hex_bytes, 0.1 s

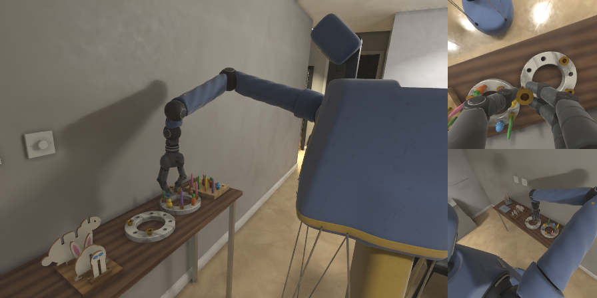R -222 483 1055, -2 100 1, -79 -1 -61, 10, tips 0 -17 176, 15 15 178, -15 17 178. Base. Camera 659, 1 26 96, 100 -3 0

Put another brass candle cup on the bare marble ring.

8418478D7800800800FFF800800800800800800800800800800800800
